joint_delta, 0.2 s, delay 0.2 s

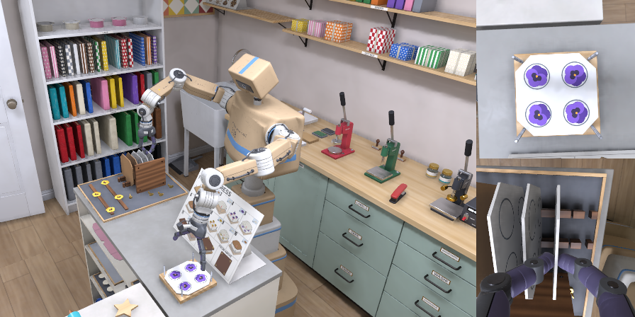R joints 117 27 -129 77 -69 28 -51, 471 -316 1017, 0 0 -100, -99 -15 0, 1, tips 0 -8 146, 0 9 147. L joints 104 40 -119 50 -61 13 -155, 570 484 996, 33 5 -94, 17 -99 0, 126, tips 0 97 130, 0 -96 133. Torso joints 546. Base. Camera 997 1561 2031, -44 -76 -48, -88 47 5

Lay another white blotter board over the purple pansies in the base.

R527494500494477524488499t500515492i500477487 L530499550553421485628500t500500501i500499500 B500500500
